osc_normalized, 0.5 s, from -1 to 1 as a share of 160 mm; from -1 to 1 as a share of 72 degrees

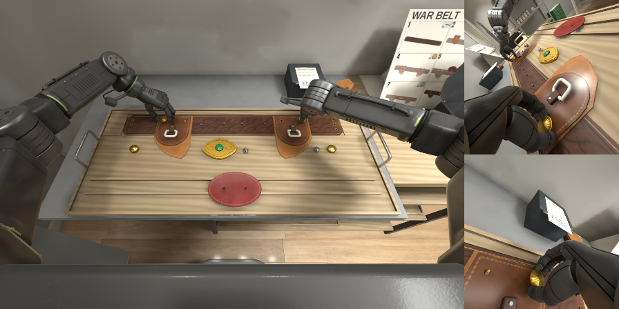R 591 -240 32, 0 0 -100, 89 -45 0, 22, tips 13 22 105, 20 57 105, 5 56 106, -8 36 47, -18 35 42. L 591 231 31, 0 0 -100, 7 100 0, 22, tips 13 -22 104, 20 -56 105, 5 -57 106, -8 -36 47, -18 -35 43. Base. Head 0 58. Camera 125 0 552, 53 0 -85, 0 -100 0

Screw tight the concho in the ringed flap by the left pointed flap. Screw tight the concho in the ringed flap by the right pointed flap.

[-0.005, 0.005, 0.019, 0.007, 0.020, 0.410, 0.07, 0.000, -0.055, 0.002, 0.000, 0.051, 0.001, 0.000, 0.065, -0.002, 0.001, -0.001, 0.013, -0.002, -0.007, 0.020, -0.004, 0.002, 0.016, -0.010, -0.033, 0.408, 0.07, 0.001, 0.056, 0.003, 0.000, -0.053, 0.001, -0.001, -0.048, 0.000, 0.000, 0.004, 0.017, -0.003, 0.007, 0.012, 0.000, 0.000, 0.000, 0.000, 0.000]
